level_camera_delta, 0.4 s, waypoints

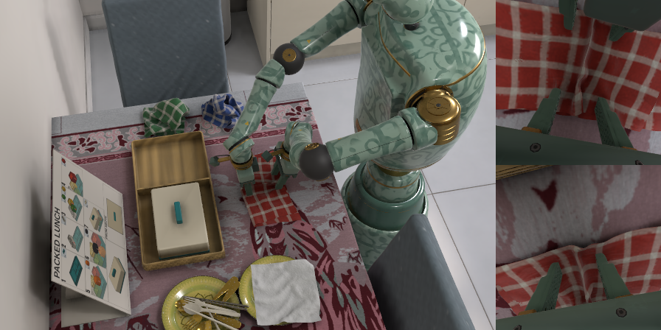R -22 1598 1162, 11 99 1, -20 1 98, 46. L 72 1596 1184, -28 96 -6, -20 0 98, 47. Base. Camera 1629, -1 79 61, 100 1 0

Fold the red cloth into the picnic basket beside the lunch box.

R500507500499500502504 L517507506497499510503 B500500500
